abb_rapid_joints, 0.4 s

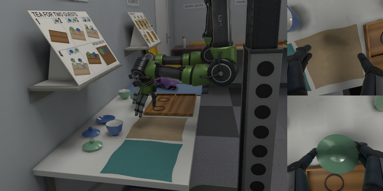R joints 1 -4 96 40 -76 78, 514 -162 64, 35 -2 -94, -2 -100 2, 84, tips 0 -52 146, 12 47 146, -12 50 146. L joints -12 -11 108 41 -93 82, 394 77 88, 16 -6 -99, -35 -94 0, 119, tips 0 69 146, 12 -68 147, -12 -68 147. Torso joints 738. Base. Camera 93 1190 511, 26 -92 -29, -97 -25 -7
T_ROB_R: MoveAbsJ [1.0,-4.2,95.8,40.4,-75.8,77.6], vmax, fine, tool0;
T_ROB_R: g_MoveTo 83.7;
T_ROB_R: Set_thumb [0.0,-52.1,145.9];
T_ROB_R: Set_index [11.5,47.3,146.3];
T_ROB_R: Set_middle [-11.5,50.1,146.2];
T_ROB_L: MoveAbsJ [-11.9,-11.4,108.3,41.1,-93.0,81.7], vmax, fine, tool0;
T_ROB_L: g_MoveTo 119.4;
T_ROB_L: Set_thumb [0.0,68.6,145.7];
T_ROB_L: Set_index [11.5,-67.9,146.5];
T_ROB_L: Set_middle [-11.5,-67.9,146.5];
Set_torso [737.9];
Set_base [0.0,0.0,0.0];

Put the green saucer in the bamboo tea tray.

T_ROB_R: MoveAbsJ [-2.0,-19.5,109.3,40.0,-72.6,78.9], vmax, fine, tool0;
T_ROB_R: g_MoveTo 68.7;
T_ROB_R: Set_thumb [0.0,-40.4,146.0];
T_ROB_R: Set_index [11.5,40.8,146.5];
T_ROB_R: Set_middle [-11.5,40.3,146.6];
T_ROB_L: MoveAbsJ [-11.9,-11.3,108.1,41.1,-93.0,81.7], vmax, fine, tool0;
T_ROB_L: g_MoveTo 120.0;
T_ROB_L: Set_thumb [0.0,68.7,145.6];
T_ROB_L: Set_index [11.5,-68.3,146.4];
T_ROB_L: Set_middle [-11.5,-68.3,146.4];
Set_base [0.1,0.0,0.0];
